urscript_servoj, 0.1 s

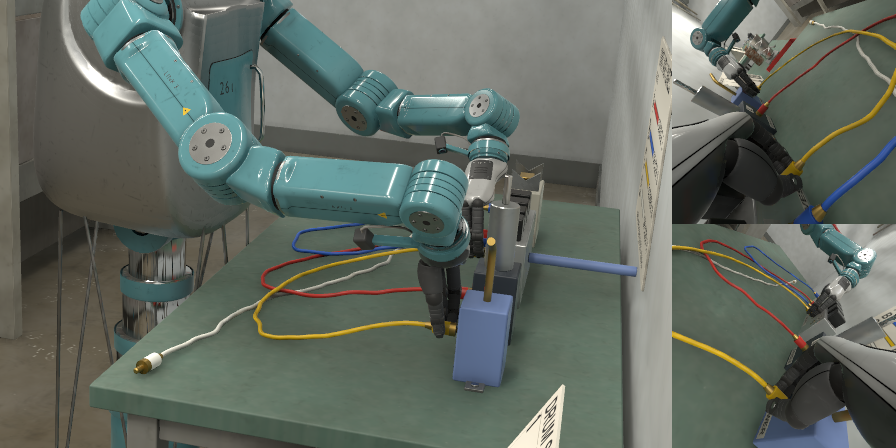R joints 54 34 -20 48 77 -94 -97, 541 -350 61, 11 3 -99, 1 100 4, 11, tips 15 33 124, 17 59 125, 5 60 125. L joints 56 4 -42 62 63 -74 -58, 538 -18 63, 10 -4 -99, 0 100 -4, 11, tips 16 -33 124, 18 -59 125, 4 -59 125. Torso joints 358. Base. Camera 704 -1625 567, -23 93 -29, 97 25 6
servoj([0.9499, 0.5922, -0.3510, 0.8463, 1.3394, -1.6412, -1.6963]) # right
rq_move(225) # right
set_thumb([0.015, 0.033, 0.124]) # right
set_index([0.017, 0.059, 0.125]) # right
set_middle([0.005, 0.060, 0.125]) # right
servoj([0.9743, 0.0627, -0.7350, 1.0867, 1.1048, -1.2954, -1.0102]) # left
rq_move(226) # left
set_thumb([0.016, -0.033, 0.124]) # left
set_index([0.018, -0.059, 0.125]) # left
set_middle([0.004, -0.059, 0.125]) # left
set_torso([0.358])
set_base([0.000, 0.000, 0.0000])

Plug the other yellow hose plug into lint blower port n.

servoj([0.9711, 0.5839, -0.3562, 0.8108, 1.3299, -1.6293, -1.7132]) # right
rq_move(254) # right
set_thumb([0.019, 0.064, 0.110]) # right
set_index([0.020, 0.035, 0.114]) # right
set_middle([0.005, 0.048, 0.120]) # right
servoj([0.9876, 0.0567, -0.7301, 1.0525, 1.1046, -1.2870, -1.0274]) # left
rq_move(255) # left
set_thumb([0.019, -0.065, 0.109]) # left
set_index([0.019, -0.035, 0.114]) # left
set_middle([0.005, -0.047, 0.120]) # left
